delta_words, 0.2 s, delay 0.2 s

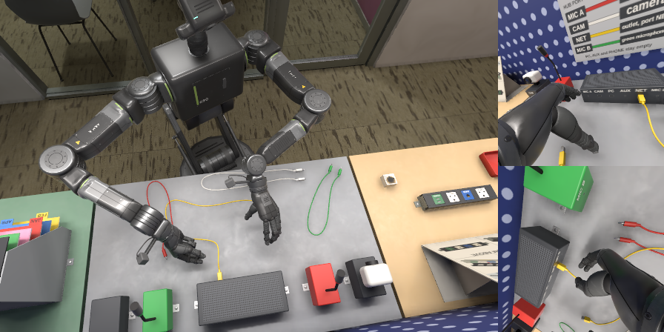R -136 931 134, 93 31 -21, -35 92 -18, 24, tips 17 47 122, 21 86 126, 4 86 125, -9 33 67, -19 34 61. L 46 918 219, -17 87 -46, -60 27 75, 96, tips 15 12 123, 21 -106 124, 4 -106 125, -13 -107 122, -28 -104 102. Base. Camera 1851, 2 90 44, 100 -2 0

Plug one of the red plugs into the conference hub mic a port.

R right 2 tipaway 0 close 1t501500499i500500500m500500500r500500500l501500500 L right 2 tipaway 0i500500500m500500500l500500500 B553586380
